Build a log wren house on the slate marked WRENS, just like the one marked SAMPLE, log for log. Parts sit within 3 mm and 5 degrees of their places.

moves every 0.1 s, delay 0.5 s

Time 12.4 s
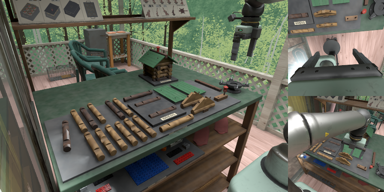C527 R606552439500600500583500556110e623491350

hold
R495500500
R488501501500500500493
R475504502501500500500
R462510503501500501489
R455515503501500501500
R454519503502500501494
R454521503
R453521503501500502495
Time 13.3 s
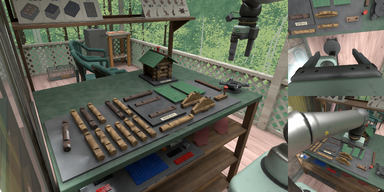C527 R600553440500600500583500555103e623491352

R453521504502500502500
R454521503502500501494
R453521503501500501500
R453521504502500502494
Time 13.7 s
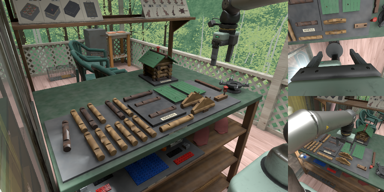C527 R580561441499600502583500555091e619491358

R453521503
R453521503502500501494
R454522504502500501500
R454521503502499502494
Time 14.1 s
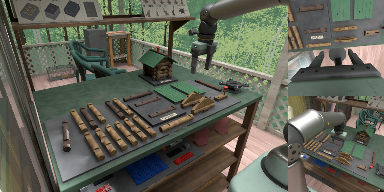C527 R559571442497600504583500555080e613493369

R453521503
R453521503501500501495
R453521504502500501500
R454521504502500502494
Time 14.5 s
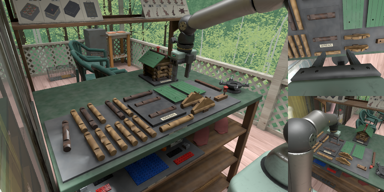C527 R538580444496600507583500555068e603497380

R453521503502500502500
R454521503502500501494
R454521503502500501500
R454521504502500502494
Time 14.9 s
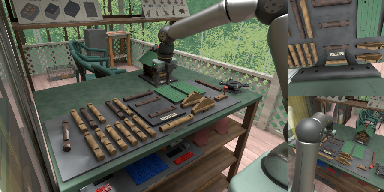C527 R517590445495599509583500556057e590504389

R453521504
R453521504502500501500
R454520504502500501500
R454517503502500502500
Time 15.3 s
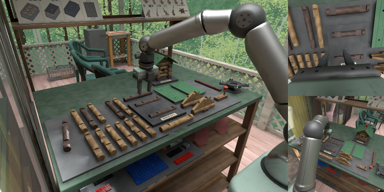C527 R496599446493599511583499556045e575515396

R463514503
R475509502501500501497
R486503502501500501497
hold
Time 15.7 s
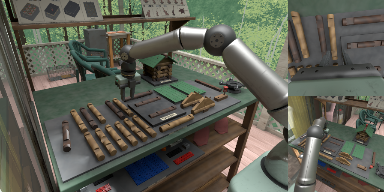C527 R476608448492599513583500555039e559532399

R500500500
hold
hold
hold
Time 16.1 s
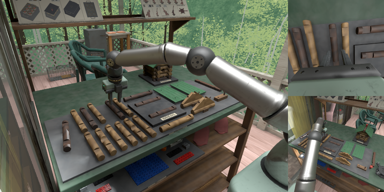C527 R463613449491599514583500555036e549546399

hold
R499506500
R499513500
R499520500
R500521500499499499500
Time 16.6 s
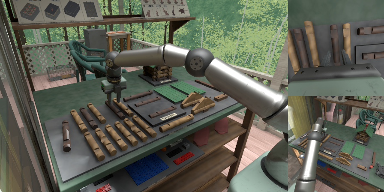C527 R463613449490598515583500555036e549546399

R500519499
R500513500500500500500
R500507500
hold
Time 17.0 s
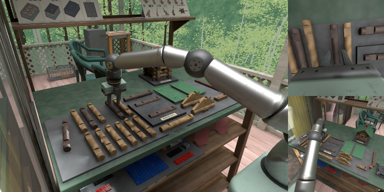C527 R463618449490598515583500555036e549547400

hold
R500500500500500500482
R500500500
hold
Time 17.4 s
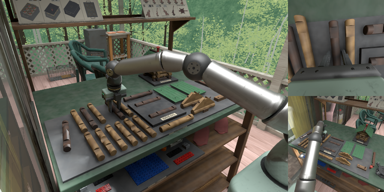C527 R463624449491599514583500556036e548550400

hold
hold
hold
R500491500
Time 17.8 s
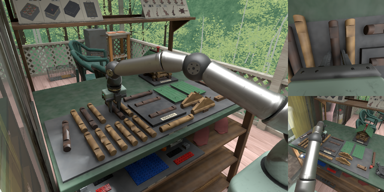C527 R463624449491599514583500556026e548550400

R501483500
R506477499
R513475500
R526479500
R538485499
R547488498
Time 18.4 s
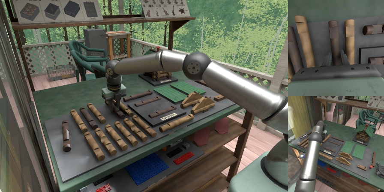C527 R463620449491599514583500556026e548549400

R550488498
R550490498500500499500e537463495
R546493498e534470495
R538503499
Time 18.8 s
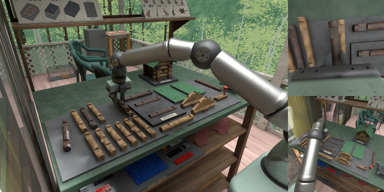C527 R474612449491599514583500556026e558533399

R529513499500500499500
R518518499
R510516500
R504510500
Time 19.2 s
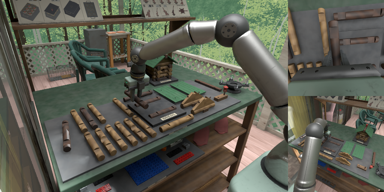C527 R496607448491598515583499556026e574517396

hold
R500500500
hold
hold
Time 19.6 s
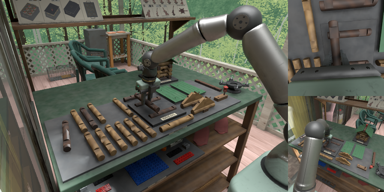C527 R505614447492599515583499556026e578514396

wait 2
R500503500500500501500
R501507499
R501509499
R500509500
R500508500
R500506500
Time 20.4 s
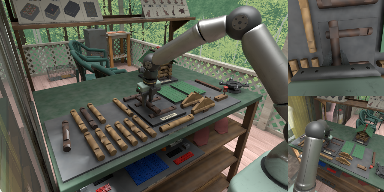C527 R505615447492599515583499556026e578514396

R500503500
hold
hold
R500500500500500501511
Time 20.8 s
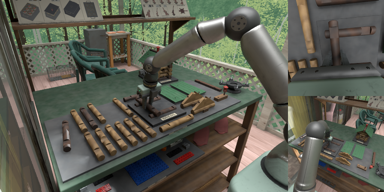C527 R505619447491599515583499556026e577515397

hold
hold
hold
hold
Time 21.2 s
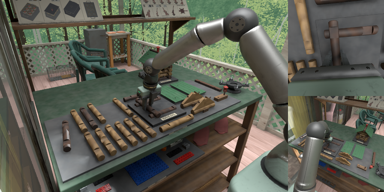C527 R505620447491599514583499556026e576515397

hold
R500492500
R500484501
R499478503501497500500
R498477505501494501500
R497485509500491503500
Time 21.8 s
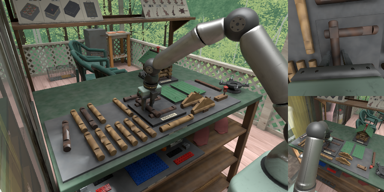C527 R505620447490598514583500556037e577515397

R495493514501487505500
R494498517501484506500
R494498516501483506500
R494499517501483506500
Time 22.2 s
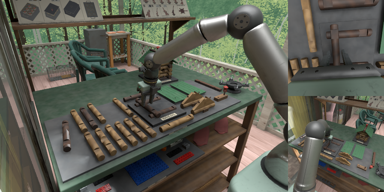C527 R505610449488598515579501561037e580513396

R494499517501483506500
R495498517501483506500
R495498517501483506500
R494498516501483506500
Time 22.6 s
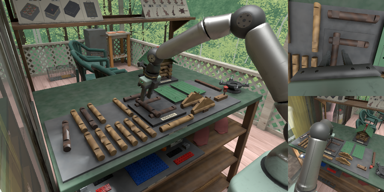C527 R502609456476596512562506578037e584514402

R494498516501483506500
R494498516501483506500
R495499516501483506500
R495499516501483506500
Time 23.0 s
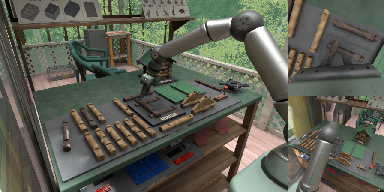C527 R500608462467594506542509591037e589519412

R495499516501483506500
R495501516501483506500
R495502515501483507500
R495502515501483507500
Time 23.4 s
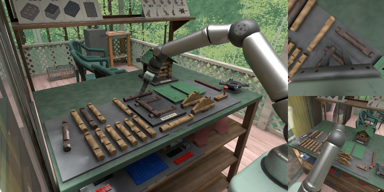C527 R497607470458591498515510598037e593527421

R496503514501483506500
R495505513502482506500
R495506514502483506500
R495506514501484505500
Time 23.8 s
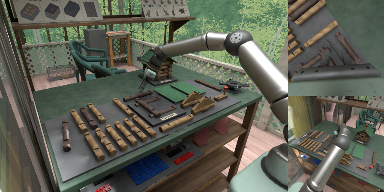C527 R495607477451586487488508599037e594538430

R496507513501484505500
R497506509501488504500
R499504505500493503500
R500502502500497502500
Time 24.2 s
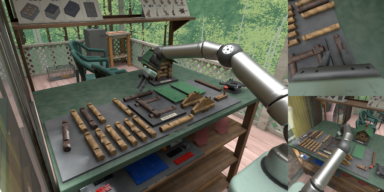C527 R493609483448582475462504592037e589552436

R500501501500499500500
hold
hold
hold
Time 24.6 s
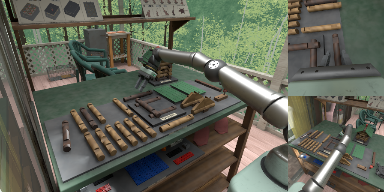C527 R492611487449579466445500584037e578568436

hold
hold
R500507500
R499514500
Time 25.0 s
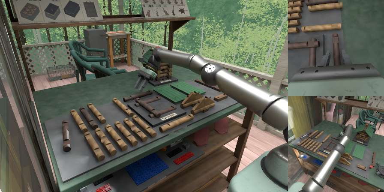C527 R492612487449579466444500583037e577570435

R499519501
R500521500500501501500
R500518501
R501512501
R499508499
hold
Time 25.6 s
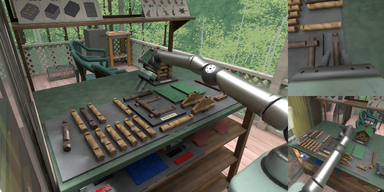C527 R492616487449579466444500583037e577571436

hold
R500500500500500500481
hold
hold
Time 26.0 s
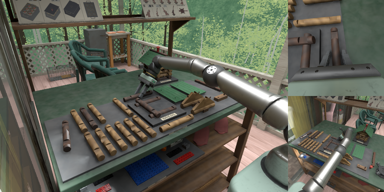C527 R492623487448578466445500583037e580572437

hold
hold
hold
R500492500
